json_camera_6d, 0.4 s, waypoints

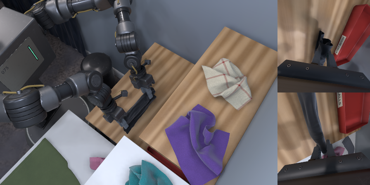R -67 144 1017, 41 66 63, 68 23 -69, 18. L 45 13 1081, 33 75 58, 68 24 -69, 18. Base. Camera 1842, -3 -47 -88
{"right": {"position": [-0.067, 0.144, 1.017], "rotation": [0.602, -0.715, 0.357, 0.685, 0.231, -0.691], "gripper": 0.018}, "left": {"position": [0.045, 0.013, 1.081], "rotation": [0.655, -0.623, 0.428, 0.679, 0.238, -0.694], "gripper": 0.018}, "base": [0.000, 0.000, 0.000]}

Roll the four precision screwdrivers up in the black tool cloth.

{"right": {"position": [-0.098, 0.137, 1.053], "rotation": [0.605, -0.715, 0.351, 0.649, 0.187, -0.738], "gripper": 0.013}, "left": {"position": [0.015, 0.005, 1.118], "rotation": [0.660, -0.625, 0.417, 0.647, 0.189, -0.739], "gripper": 0.013}, "base": [0.000, 0.000, 0.001]}
